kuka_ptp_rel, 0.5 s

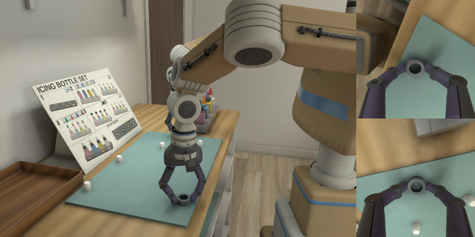R joints 99 12 -125 59 -64 22 -14, 501 -235 24, 0 0 -100, -90 43 0, 30, tips 0 -22 146, 0 25 146. L joints 104 16 -125 85 -60 14 -1, 439 202 23, 0 0 -100, 94 34 0, 29, tips 0 23 146, 0 -23 146. Torso joints 463. Base. Camera 380 812 425, 11 -95 -30, -99 -12 0

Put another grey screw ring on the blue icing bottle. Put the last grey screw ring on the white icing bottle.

R: PTP_REL {A1 6.26, A2 -0.23, A3 -0.07, A4 5.24, A5 -1.83, A6 2.67, A7 -8.51}
R: GRIP(15.2)
R: SET_thumb({thumb_x 0.0, thumb_y 1.2, thumb_z 0.2})
R: SET_index({index_x 0.0, index_y -1.0, index_z -0.1})
L: PTP_REL {A1 3.56, A2 -0.12, A3 4.63, A4 0.22, A5 -5.86, A6 3.09, A7 11.39}
L: GRIP(14.4)
L: SET_thumb({thumb_x 0.0, thumb_y -1.4, thumb_z 0.7})
L: SET_index({index_x 0.0, index_y 1.3, index_z 0.5})
